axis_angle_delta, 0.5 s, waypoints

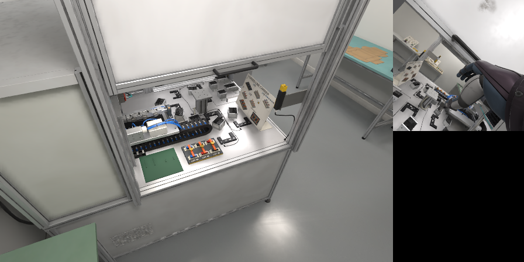R 262 -552 589, 20 -63 -75, 23 -71 66, 59, tips 13 4 104, 18 75 106, 4 76 105, -10 76 102, -23 77 91. Base. Camera 202 -2755 1252, 5 72 -69, 100 -8 0

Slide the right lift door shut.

position: -1.0 -2.0 14.5; rotation: -0.95 -0.30 -0.04 15.8; gripper: 6.0; thumb: 0.0 0.0 0.0; index: 0.0 0.0 0.0; middle: 0.0 0.0 0.0; little: 0.0 0.1 0.0
base: 0.0 0.0 0.0
